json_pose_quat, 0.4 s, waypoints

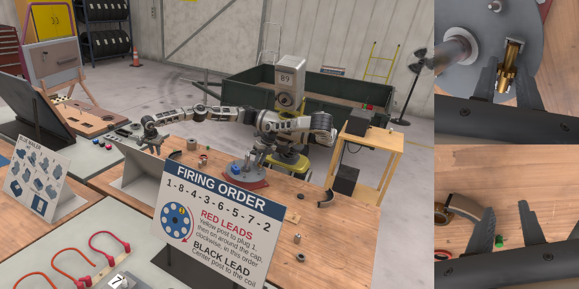R 472 -568 74, -25 -6 -97, 23 -97 0, 30. L 243 -46 91, 22 -15 -97, -80 53 -26, 23. Base. Camera 1434 422 865, -75 -46 -47, -55 83 6
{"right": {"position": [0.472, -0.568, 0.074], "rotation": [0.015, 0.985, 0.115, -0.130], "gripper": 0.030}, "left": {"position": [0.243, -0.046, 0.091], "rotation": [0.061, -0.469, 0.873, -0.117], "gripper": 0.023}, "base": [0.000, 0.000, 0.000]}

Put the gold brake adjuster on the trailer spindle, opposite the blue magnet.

{"left": {"position": [0.243, -0.046, 0.085], "gripper": 0.000}}
